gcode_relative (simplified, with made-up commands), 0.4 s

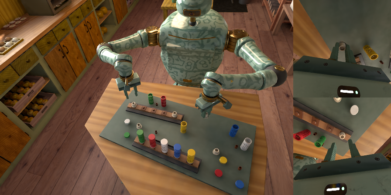R 518 -248 128, 0 0 -100, 59 -81 0, 38. L 528 135 86, 0 0 -100, 72 -69 0, 20. Base. Camera 1092 89 808, -62 -27 -74, -29 95 -11

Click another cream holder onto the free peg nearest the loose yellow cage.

T1 G91 G1 X34.1 Y-6.4 Z37.5
T2 G91 G1 X0.8 Y-94.1 Z13.9 A0.0 B0.0 C0.0 S14.9
